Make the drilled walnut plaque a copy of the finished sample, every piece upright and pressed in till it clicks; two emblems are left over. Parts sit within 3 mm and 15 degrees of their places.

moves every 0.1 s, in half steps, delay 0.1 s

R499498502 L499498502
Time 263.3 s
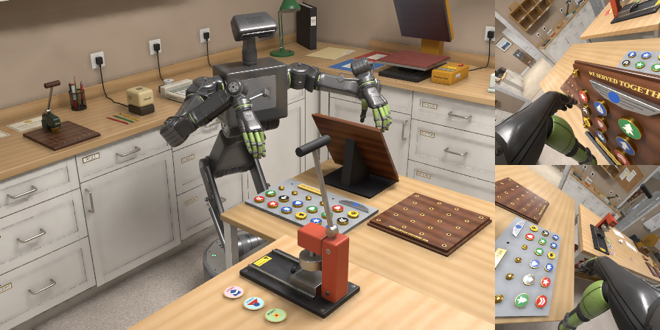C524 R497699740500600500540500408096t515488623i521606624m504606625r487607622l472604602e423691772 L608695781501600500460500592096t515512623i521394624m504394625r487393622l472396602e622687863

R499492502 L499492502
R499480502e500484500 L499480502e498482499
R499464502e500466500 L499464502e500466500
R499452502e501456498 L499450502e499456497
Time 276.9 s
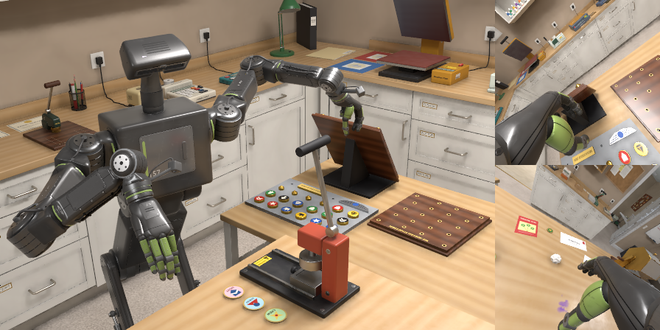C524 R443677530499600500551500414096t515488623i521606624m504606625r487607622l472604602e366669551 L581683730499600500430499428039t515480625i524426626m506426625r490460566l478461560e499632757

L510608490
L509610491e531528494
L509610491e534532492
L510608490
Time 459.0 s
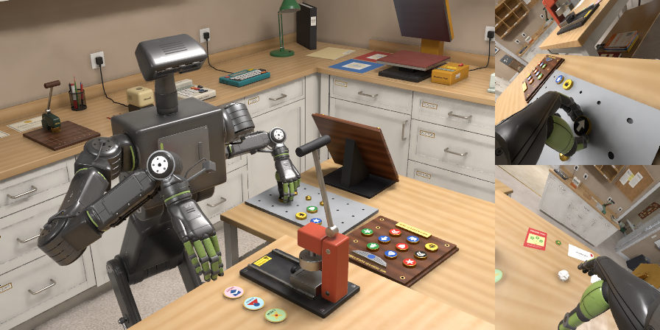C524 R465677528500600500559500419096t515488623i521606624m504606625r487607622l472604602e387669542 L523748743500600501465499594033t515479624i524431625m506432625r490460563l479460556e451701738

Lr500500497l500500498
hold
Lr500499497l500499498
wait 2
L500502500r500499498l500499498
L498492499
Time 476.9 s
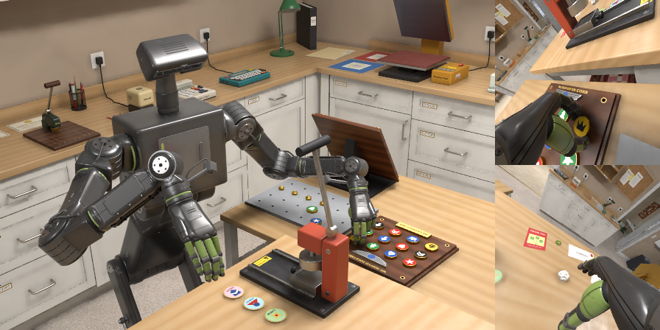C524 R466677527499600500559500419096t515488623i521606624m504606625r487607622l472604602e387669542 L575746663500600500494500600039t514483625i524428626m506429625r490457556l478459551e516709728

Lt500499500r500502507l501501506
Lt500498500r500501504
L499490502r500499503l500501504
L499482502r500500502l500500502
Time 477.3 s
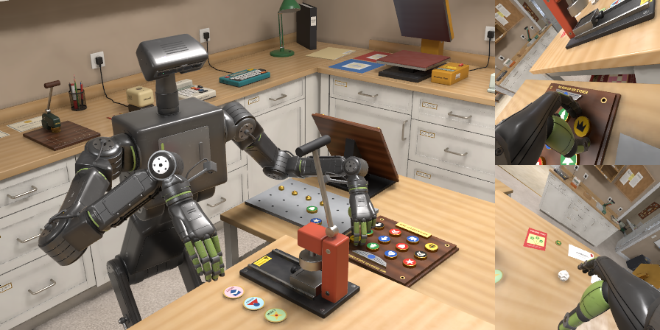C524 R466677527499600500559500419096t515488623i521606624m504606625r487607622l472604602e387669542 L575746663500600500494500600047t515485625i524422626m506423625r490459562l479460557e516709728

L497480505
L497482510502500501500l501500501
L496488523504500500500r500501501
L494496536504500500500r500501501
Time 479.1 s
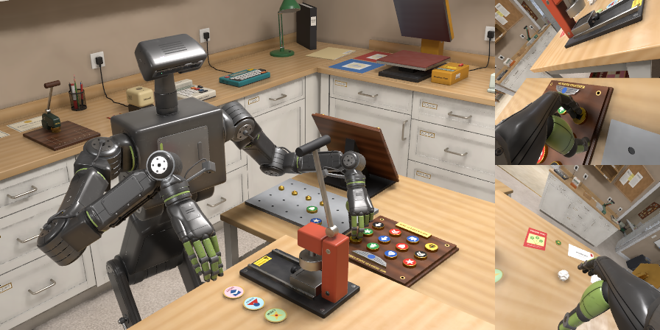C524 R465677527500600500559500419096t515488623i521606624m504606625r487607622l472604602e387669542 L574744670500600501494499600045t515484625i524424625m506424625r490460566l479461559e514708731

L497490505
L495472509t500496499i500503499m500503499
L491458516t501490498i499505499m500505499r500499498l500500498
L474458543503492499500t500499500i500501500m500501500r500500501l500500501
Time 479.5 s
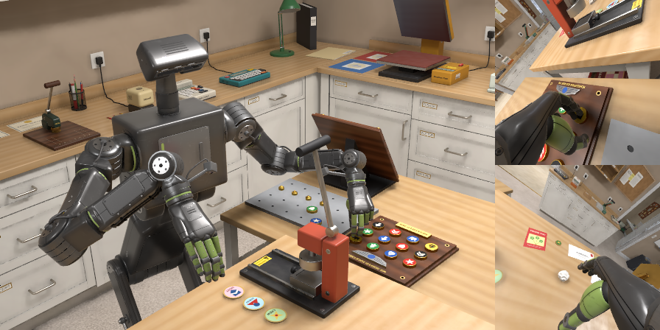C524 R466677527499600500559500419096t515488623i521606624m504606625r487607622l472604602e387669542 L574742671500600503493497600035t515478624i524428625m506428625r490460566l479461559e515707732

L456464570500484500500t500502501m500499501l500500501
L444476597500478500500i500498500l500500501
L437486613500474500500i500499500m500499500
L433492620498472499500e380502522
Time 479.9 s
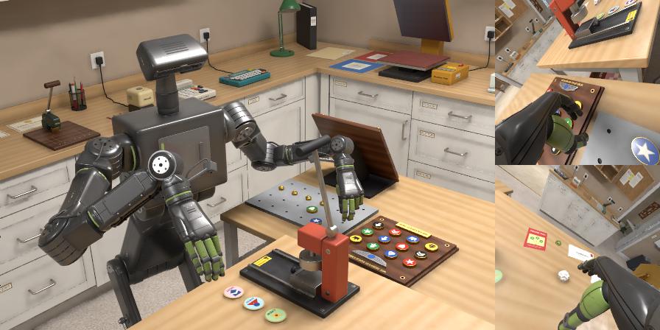C524 R466677527499600500559500419096t515488623i521606624m504606625r487607622l472604602e387669542 L567735685500600504483496598033t515477625i524429625m506429626r490460566l479461560e502706739

L433496620498472499500e381498512
L434498619499474502500e389490506
L434500619499474502500
L433500620500472500500
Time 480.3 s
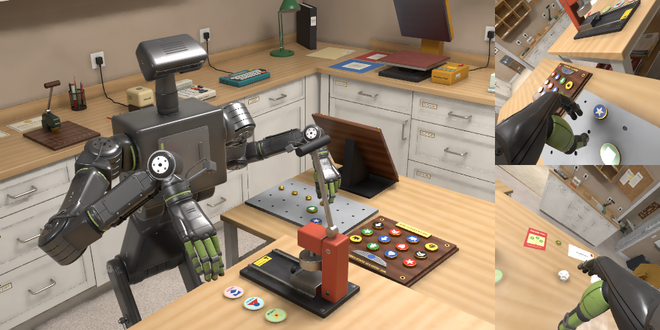C524 R466677527499600500559500419096t515488623i521606624m504606625r487607622l472604602e387669542 L552733711500600502463498593034t515477625i524429625m506429625r490460566l479461560e476705743

L433500620500472500500
L435500620500472500500
L436502618500474500500e453500481
L438504614500474500500e468506480
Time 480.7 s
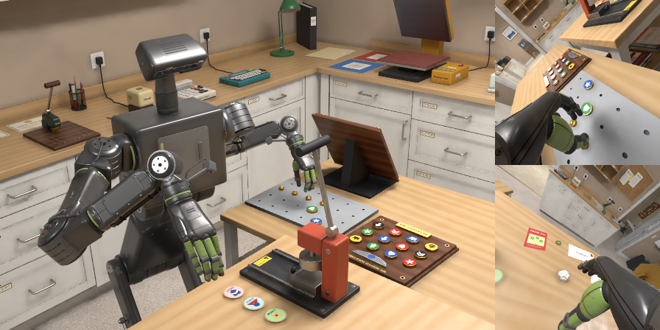C524 R465677528500600500559500419096t515488623i521606624m504606625r487607622l472604602e387669542 L539734734500600501446499584034t515477625i524429625m506429625r490460566l479461560e457700741

L442508603499476502500e474494493
L452510586501482503500
L464514565502490501500
L481518538
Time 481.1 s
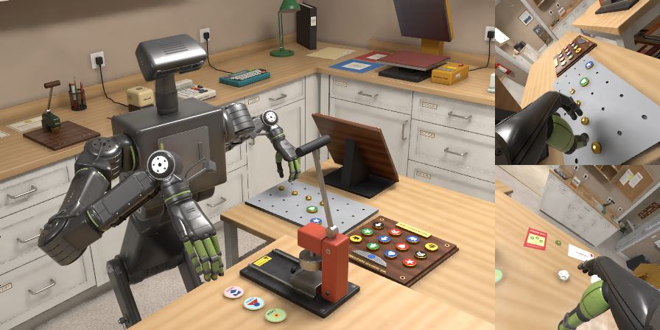C524 R465677528500600500559500419096t515488623i521606624m504606625r487607622l472604602e387669542 L526735758500600500431500573034t515477625i524429625m506429625r490460566l479461560e451700739

L495518513502498501500
L502512501
L501504498500500500500
hold
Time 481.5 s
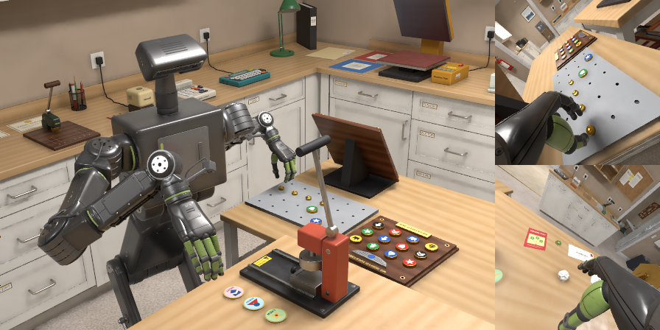C524 R465677528500600500559500419096t515488623i521606624m504606625r487607622l472604602e387669542 L522739765499600500429499570034t515477625i524429625m506429625r490460566l479461560e451699739

hold
hold
hold
L502498497
L504498497
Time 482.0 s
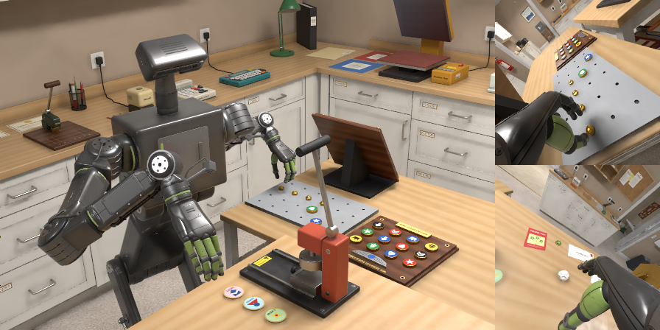C524 R465677528500600500559500419096t515488623i521606624m504606625r487607622l472604602e387669542 L522739765500600500429500571034t515477625i524429625m506429625r490460566l479461560e451699739

hold
hold
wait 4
L498508499
L497520498
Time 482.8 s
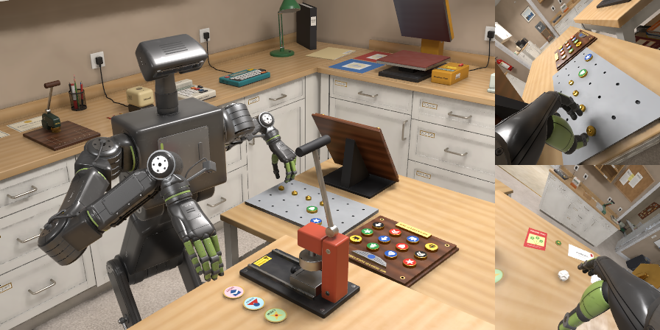C524 R465677528500600500559500419096t515488623i521606624m504606625r487607622l472604602e387669542 L523739765500600500429500571034t515477625i524429625m506429625r490460566l479461560e451699739

L497528498
L497532501
L497530501
L498524499
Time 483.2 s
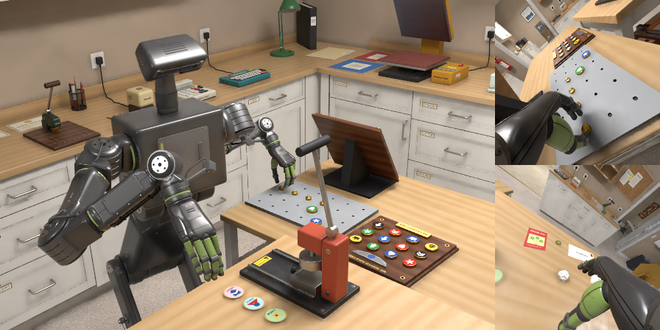C524 R465677528500600500559500419096t515488623i521606624m504606625r487607622l472604602e387669542 L522745765500600500429500571034t515477625i524429625m506429625r490460566l479461560e451701738

L500516500
L501508498
L501504498
hold
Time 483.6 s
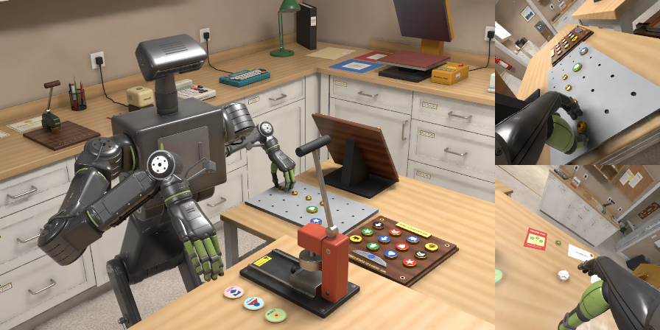C524 R465677528500600500559500419096t515488623i521606624m504606625r487607622l472604602e387669542 L522748765500600500429500571034t516477625i524429625m506429625r490460566l479461560e451702737

Lt499501499
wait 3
L500504500502500501500
hold
Lt500500501
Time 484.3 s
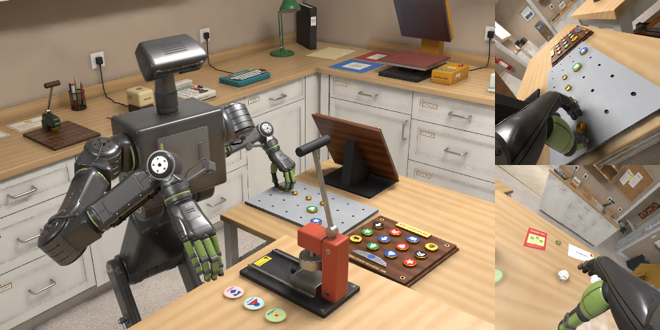C524 R465677527500600500559500419096t515488623i521606624m504606625r487607622l472604602e387669542 L522748765500600501429499571034t515478624i524429625m506429625r490460566l479461560e451702737

hold
Lm500499500
Lt500495500i500504500m500504500
hold
L501506498t500495500i500505500m500505500
Lt500494500i500505500m500505500
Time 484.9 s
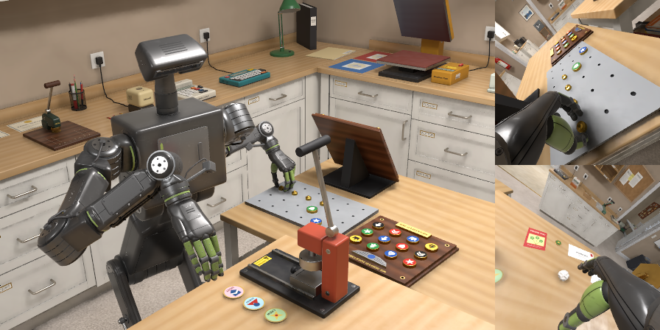C524 R465677527500600500559500419096t515488623i521606624m504606625r487607622l472604602e387669542 L521748765499600501429499571031t515477625i524430625m506432625r490460566l479461560e451702737

Li500505500m500505500
Lt500493499i500506500m500505500
Lt500492499i500506500m500505500
Li500506500m500505500
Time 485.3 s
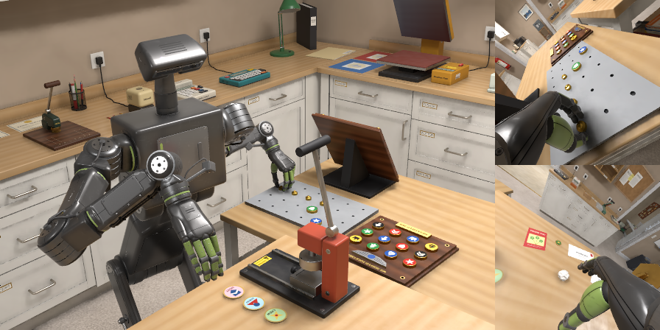C524 R465677527500600500559500419096t515488623i521606624m504606625r487607622l472604602e387669542 L521748765499600502429498571023t515475625i524436626m506438625r490460566l479461560e451702737

Lt500499500i500506500m500505500
Lt501496499i500502499m500501499
Lt501491497i499503498m500502498r500499498l500500499
Lt501485496i499504498m500503498r500500497l501500497
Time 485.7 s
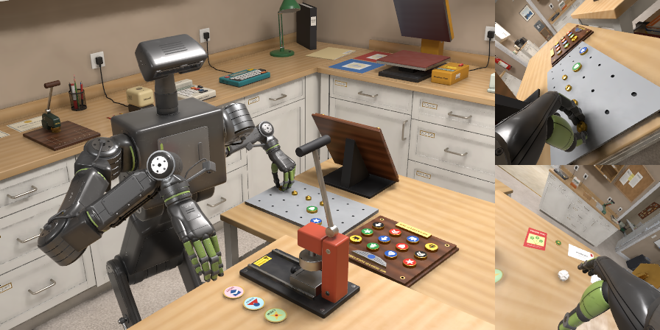C524 R465677527500600500559500419096t515488623i521606624m504606625r487607622l472604602e387669542 L522748765500600501429499571017t515473625i524440626m506442626r490460566l479461560e451702737

L501504498m499506497
L501492498i499504499r500500497l501500497
L501480498t501487497i499505499r500500497
L502464497l500500498
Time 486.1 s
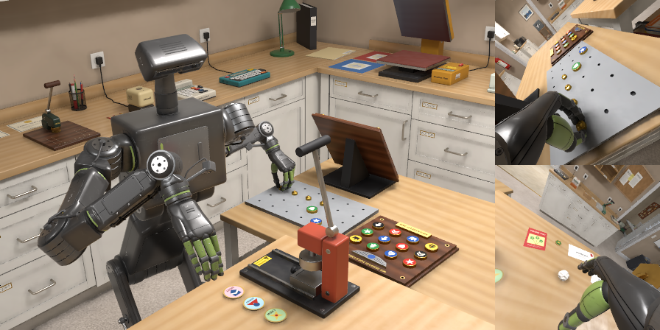C524 R465677528500600500559500419096t515488623i521606624m504606625r487607622l472604602e387669542 L521748765499600501429498571014t515470624i524440625m506441625r491460563l479461557e451702737

L506452494r500500497l500500498
L523444483
L548444467i499506498r499500497l500499498
L576462446501502503500e542508514
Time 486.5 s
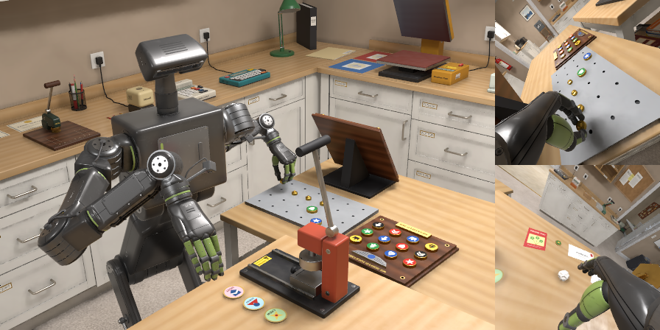C524 R465677528500600500559500419096t515488623i521606624m504606625r487607622l472604602e387669542 L524739763499600501429499571014t515470624i524440626m506441625r491460560l479461554e451699739

L596484427
L601494414r500499499l500499498
L593496408
L585498401499502497500
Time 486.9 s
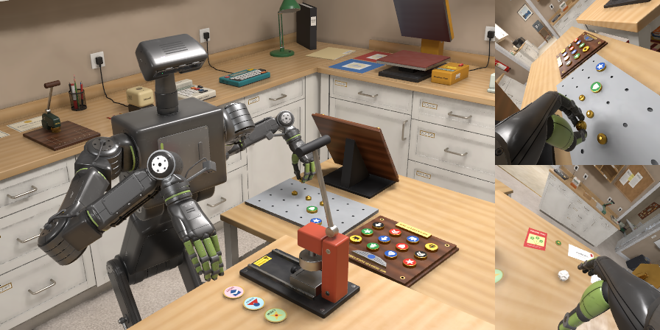C524 R466677528500600500559500419096t515488623i521606624m504606625r487607622l472604602e387669542 L543734749498600502430497571014t515470624i524440625m506441625r490460558l478460552e462702742

L576498396t500488497r500499499l500499499
L565498388500502500500e562528484
L554498383500502500500
L541498378i499505498r500498499
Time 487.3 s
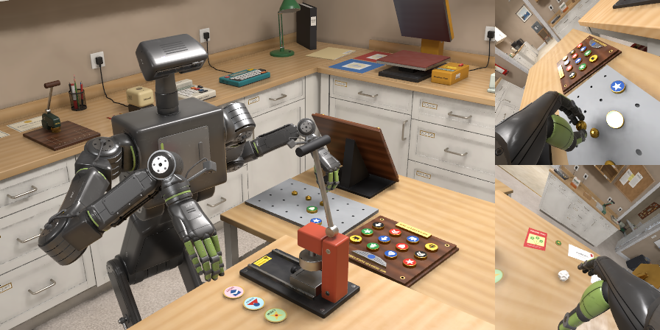C524 R466677528499600500559500419096t515488623i521606624m504606625r487607622l472604602e387669542 L558734730498600502431498572014t515470624i524440625m506441625r490459557l478459551e476707741

L529498374
L515496371498502499500
L502496370
L490498371e536530460
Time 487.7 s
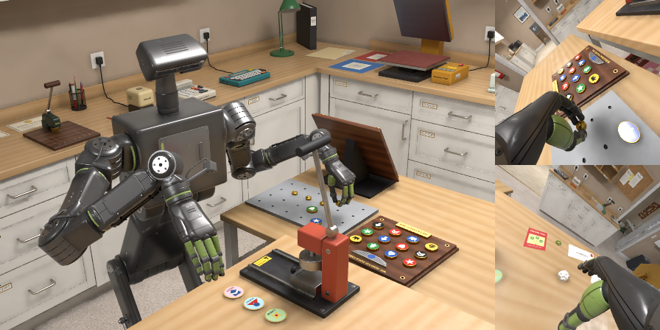C524 R466677527499600500559500419096t515488623i521606624m504606625r487607622l472604602e387669542 L567734699498600502432497573014t515470624i523440625m506441625r490457556l478458551e487712736

L482498373500502500500e534530455
L473498380e532526456
L467498390e524524456
L468502409498502499500
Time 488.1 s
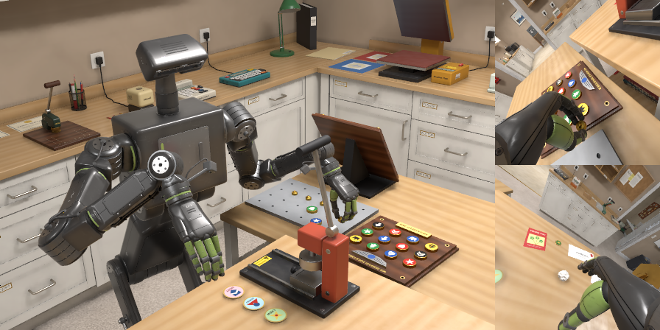C524 R466677527499600500559500419096t515488623i521606624m504606625r487607622l472604602e387669542 L564734671498600502432497574014t515470624i523440625m505441625r490457556l478458551e495718727

L475506431
L485510462
L493512484t499488497
L496508495
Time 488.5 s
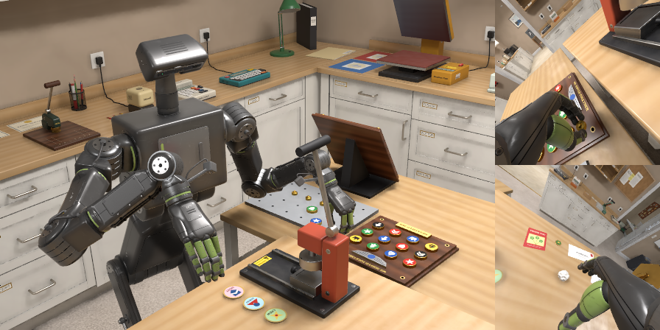C524 R466677527499600500559500419096t515488623i521606624m504606625r487607622l472604602e387669542 L559735656499600502433498574014t515470624i523440625m506441625r490457556l478458551e497722720

hold
hold
hold
L499498502t500490497i500504499m501505498
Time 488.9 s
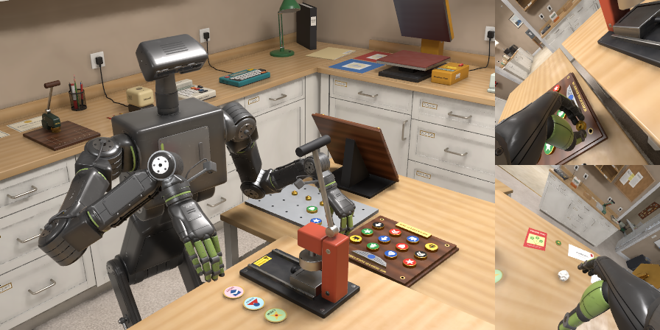C524 R466677527499600500559500419096t515488623i521606624m504606625r487607622l472604602e387669542 L559737654499600501433498574014t514470624i523441625m506441625r490457556l478458551e497722719

Lt500492497i500503499
L497498505
Lm500505498
Lt500491498
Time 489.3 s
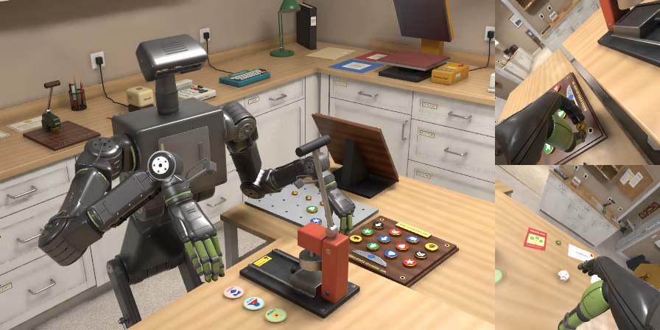C524 R466677527499600500559500419096t515488623i521606624m504606625r487607622l472604602e387669542 L558737655499600501433498574015t514470624i524441625m507440625r490457556l478458551e496722719

hold
hold
hold
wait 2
L498512503
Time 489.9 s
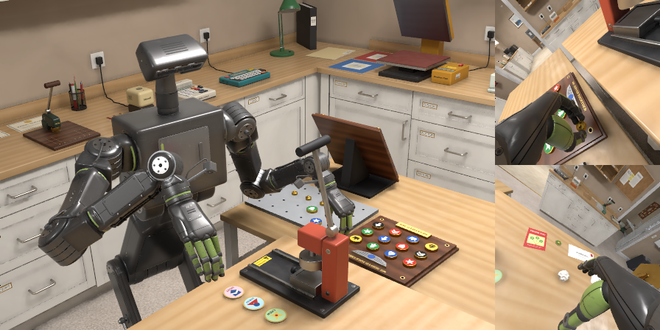C524 R466677527499600500559500419096t515488623i521606624m504606625r487607622l472604602e387669542 L558737655499600501433498574015t514470624i524441625m507440625r490457556l478458551e496722720

L498524503
L496528503
L496526503t501491498
L498522503
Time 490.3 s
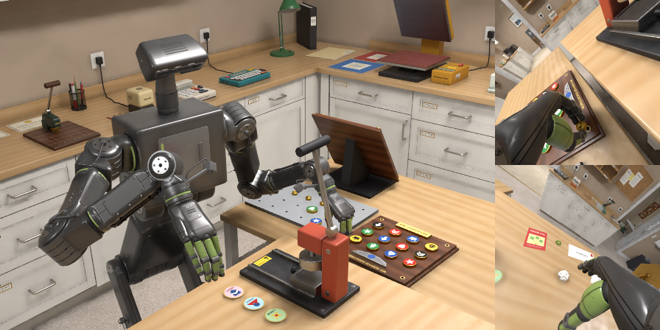C524 R466677527499600500559500419096t515488623i521606624m504606625r487607622l472604602e387669542 L558741655499600501433498574015t514470624i524441625m507440625r490457556l478458551e493722720

L499518502
L499512502
L499506502
Lt502490497m499506498
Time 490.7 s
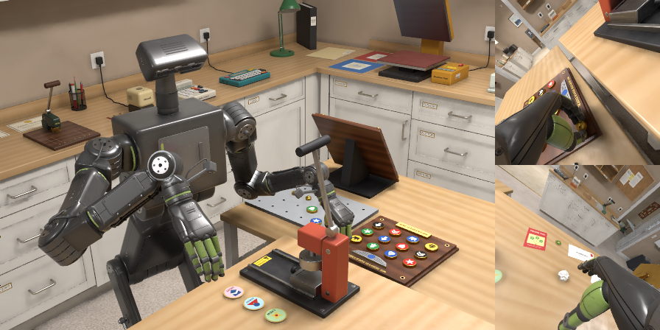C524 R466677527499600500559500419096t515488623i521606624m504606625r487607622l472604602e387669542 L558745655499600501433498574015t514470624i524441625m507440625r490457556l478458551e491723720

Lt501491498m499505498
hold
hold
Lt500496499i499502500m500503499
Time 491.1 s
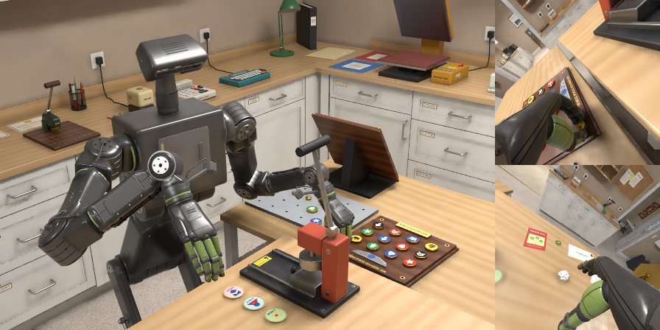C524 R466677527499600500559500419096t515488623i521606624m504606625r487607622l472604602e387669542 L558746655499600501433498574015t515470624i524440625m506440625r490457556l478458551e491723720

Lt500500499i500500501m501500500
Lt500502500i500498500m500498500
Lt500504500i500496499m500496500
Lt500507500i500492499m500491500r500501502l500501501
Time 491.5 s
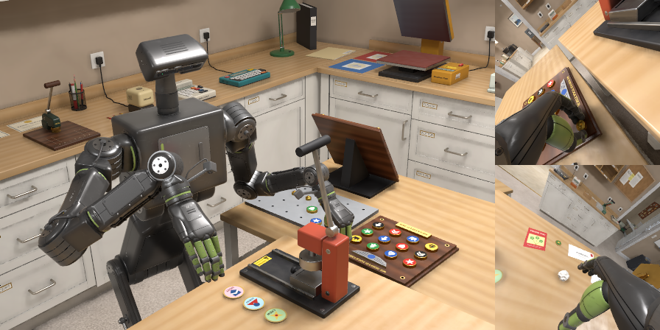C524 R466677527499600500559500419096t515488623i521606624m504606625r487607622l472604602e387669542 L558746655499600501433498574017t515471624i524439626m507439625r490457556l478458551e491723720

Lt500505500m500492500r500503503l501503503
Lt500501500m500495500r500502506l500501504
Lr500501504l500501503
L499492502l501500506
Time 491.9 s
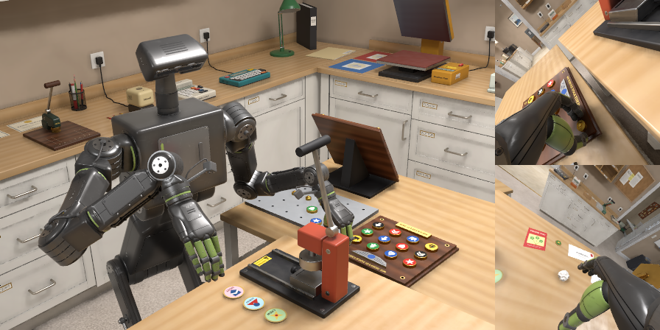C524 R466677527499600500559500419096t515488623i521606624m504606625r487607622l472604602e387669542 L558746656499600501433498574031t515477624i524431625m507431625r490460559l478460553e491723720

L499482502r500500502
L497476501
L495476504r500500502
L492482509502500501500r500500502
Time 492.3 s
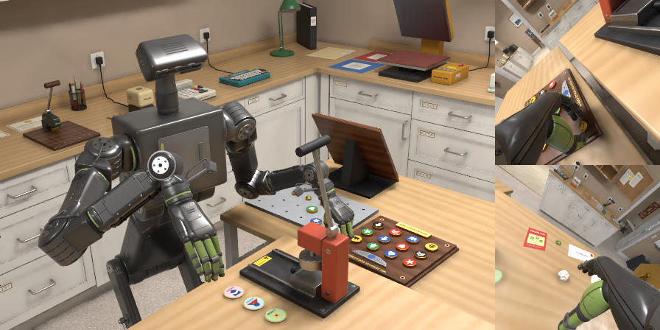C524 R466677527499600500559500419096t515488623i521606624m504606625r487607622l472604602e387669542 L558743655499600501433498574030t515476624i524431625m507430625r490459563l479461559e492722720

L488492516505500503500r500500502
L486500517r500500502
L488502514501500503500
L492506509501500503500
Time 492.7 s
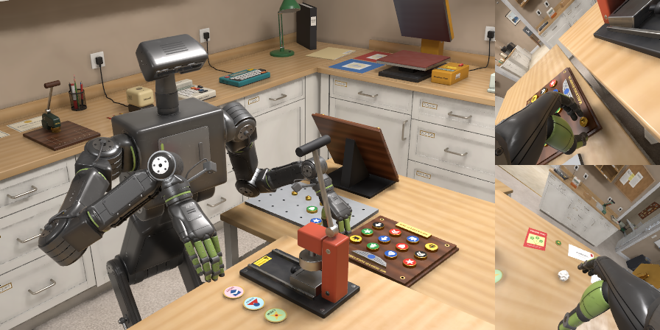C524 R466677527499600500559500419096t515488623i521606624m504606625r487607622l472604602e387669542 L556741658498600504433496574030t515476624i524431625m507430625r490460565l479460559e492721722

L497510505
L499514502
L497516501
L497518501
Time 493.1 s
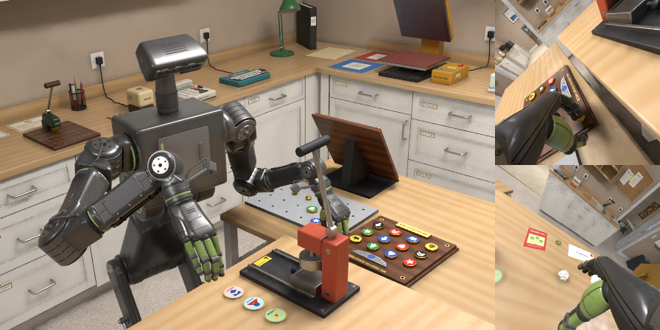C524 R466677527499600500559500419096t515488623i521606624m504606625r487607622l472604602e387669542 L555743659497600504433495574030t515476624i524431625m506431625r490460566l479460559e490721723

L496522503i499499501
L497524505
Li499498502
Li499497502m501497502
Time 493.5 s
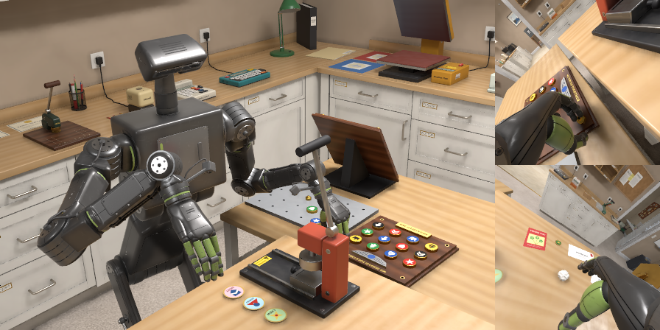C524 R465677527500600500559500419096t515488623i521606624m504606625r487607622l472604602e387669542 L555744659499600502433497574028t515476624i524432624m506433624r490460566l479460559e489721723

hold
Lm501496502
L497514505t500502500i500494501m501493501
L497500505i499493501m501492501
L497482505i499493501m501493501
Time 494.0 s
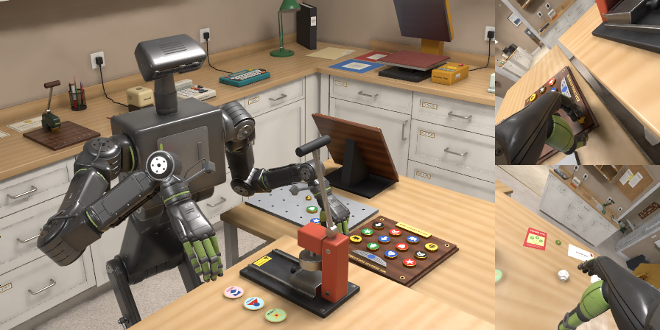C524 R465677527500600500559500419096t515488623i521606624m504606625r487607622l472604602e387669542 L555744659499600502433498574028t515476624i524432625m506432625r490460566l479460559e489721723

L499466506m501495501e518500496
L501458526i501501500m500501500
L500462557500498500500i501503499m500503499
L500472590m500504499
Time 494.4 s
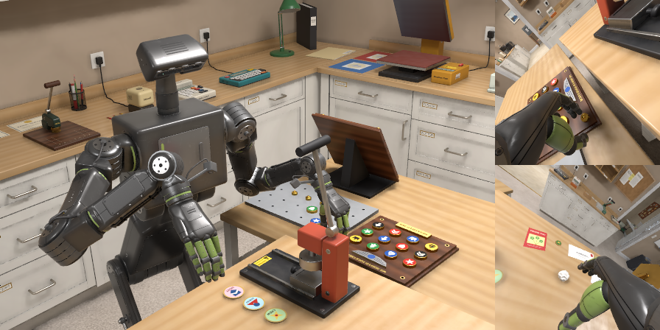C524 R466677527499600500559500419096t515488623i521606624m504606625r487607622l472604602e387669542 L555739661496600504433495574038t515477624i523425626m507424626r490460566l479460559e491721724

L501482613498498499500i500502499
L502488623498496499500i500501500
L501494625
L501498625499498497500
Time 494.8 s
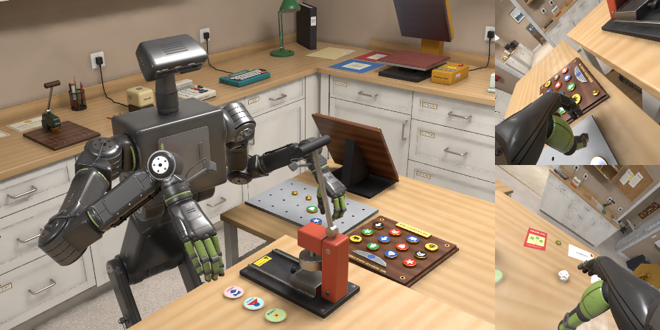C524 R466677527499600500559500419096t515488623i521606624m504606625r487607622l472604602e387669542 L556734684497600503431496573034t515478624i524428625m507428625r490460566l479460559e482714734

L503500625499496497500e458474522
L502502623e470478517
L504504617500498500500
L503508600500498500500
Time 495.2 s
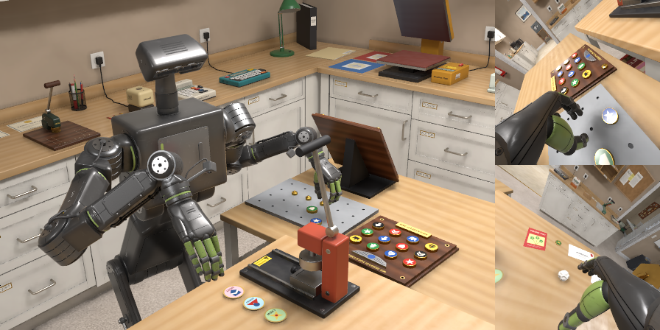C524 R465677527500600500559500419096t515488623i521606624m504606625r487607622l472604602e387669542 L556734712498600502430497571034t515478624i524429625m507428625r490460566l479460559e472708740

L502514579501498498500
L500518553
L500518525
L500512504
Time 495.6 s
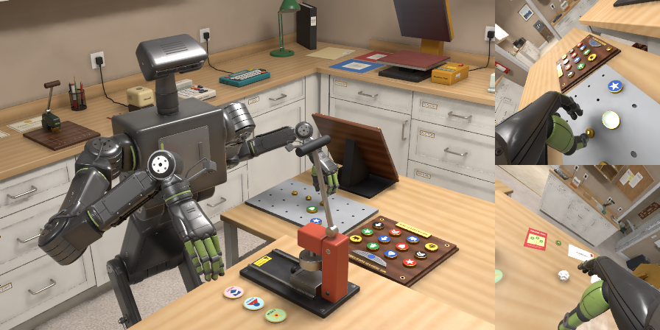C524 R466677528499600500559500419096t515488623i521606624m504606625r487607622l472604602e387669542 L557737730499600501429498571034t515478624i524429625m507428625r490460566l479460559e470705742

L499506497
hold
hold
hold
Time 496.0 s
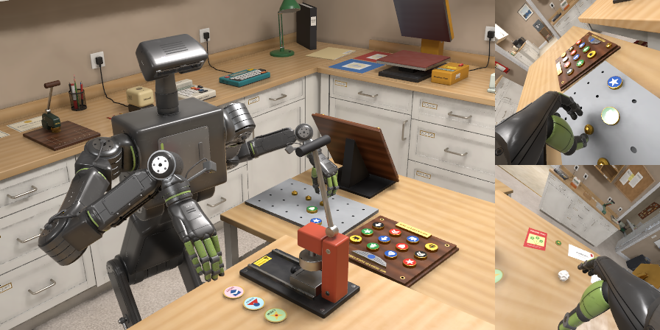C524 R466677528499600500559500419096t515488623i521606624m504606625r487607622l472604602e387669542 L557739730499600502429498571034t515478624i524429625m507428625r490460566l479460559e470705742

hold
hold
hold
L499498497
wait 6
L500508500
L502518501
L502528501
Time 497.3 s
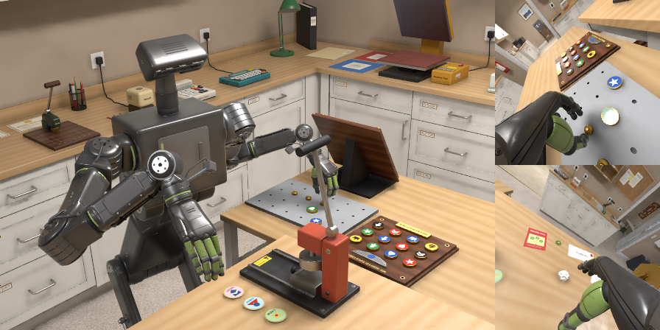C524 R466677528499600500559500419096t515488623i521606624m504606625r487607622l472604602e387669542 L557739730499600502429498571034t515478624i524429625m507428625r490460566l479460559e470705741

L502532501
L502528501498500499500
L500522500
L498516499
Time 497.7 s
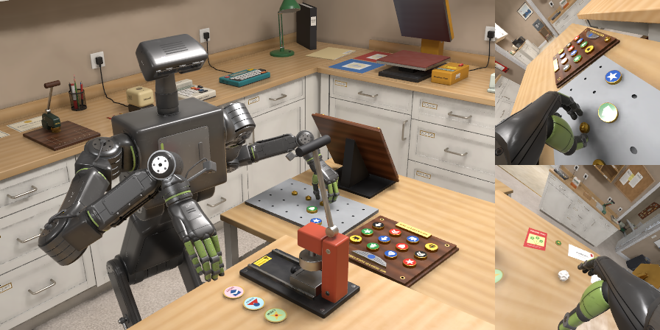C524 R466677528499600500559500419096t515488623i521606624m504606625r487607622l472604602e387669542 L557746731499600501429498571034t515478624i524429625m507428625r490460566l479460559e470707740

L498510499
hold
hold
hold
